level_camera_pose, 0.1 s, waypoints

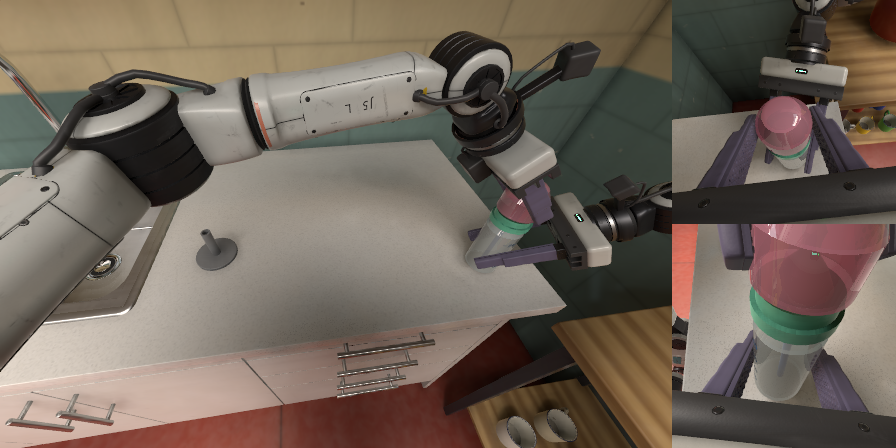R 282 391 306, -81 56 15, 18 0 98, 59. L 301 262 303, 69 72 12, 17 0 -99, 62. Base. Camera 433, 0 73 69, 100 0 0
R570598326419556515518500598059 L575566326569572512517500401062 B500500500

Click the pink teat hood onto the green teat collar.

R571598326419557515518500598048 L575569326569572512517500401051
